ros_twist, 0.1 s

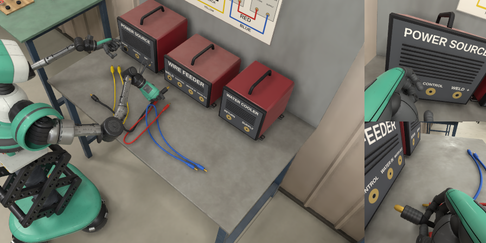R 679 -281 37, 53 -4 -85, -15 -99 -4, 2, tips 18 33 107, 18 55 110, 6 45 63, -10 43 56, -22 41 51. L 709 63 115, 31 -76 -58, -95 -26 -16, 25, tips 16 -19 107, 17 -74 108, 6 -44 75, -10 -40 66, -22 -39 60. Base. Camera -180 -1164 1398, 47 40 -79, 66 -75 2

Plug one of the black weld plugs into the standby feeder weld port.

right_twist: {linear: {x: 0.079, y: 0.131, z: -0.032}, angular: {x: 0.13, y: -0.05, z: 0.28}}
right_gripper: {position: 0.000}
right_thumb: {thumb_x: 0.000, thumb_y: 0.000, thumb_z: 0.000}
right_index: {index_x: 0.000, index_y: 0.000, index_z: 0.000}
right_middle: {middle_x: 0.000, middle_y: 0.000, middle_z: 0.000}
right_ring: {ring_x: 0.000, ring_y: 0.000, ring_z: 0.000}
right_little: {little_x: 0.000, little_y: 0.000, little_z: 0.000}
left_twist: {linear: {x: 0.000, y: 0.000, z: 0.000}, angular: {x: 0.00, y: 0.00, z: 0.00}}
left_gripper: {position: 0.024}
left_thumb: {thumb_x: 0.000, thumb_y: 0.000, thumb_z: 0.000}
left_index: {index_x: 0.000, index_y: 0.000, index_z: 0.000}
left_middle: {middle_x: 0.000, middle_y: 0.000, middle_z: 0.000}
left_ring: {ring_x: 0.000, ring_y: 0.000, ring_z: 0.000}
left_little: {little_x: 0.000, little_y: 0.000, little_z: 0.000}
cmd_vel: {linear: {x: 0.000, y: 0.000}, angular: {z: 0.00}}
